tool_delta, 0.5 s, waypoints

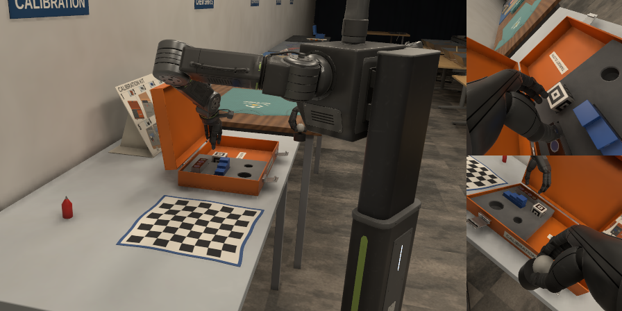R 260 445 1621, -2 97 -25, -100 0 8, 19, tips 13 23 104, 18 54 105, 4 56 105, -10 50 102, -23 52 92. L -43 477 1510, 0 100 1, -18 1 -98, 46, tips 13 -11 105, 18 -69 105, 3 -69 105, -10 -69 103, -23 -69 92. Base. Camera 1402, 1 32 95, 100 -4 0

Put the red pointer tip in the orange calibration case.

R517507505498500510485t502516495i499488496m500496499l500500500 L485591498499501481501t500501500i500501500m500499500r500500500l500499500
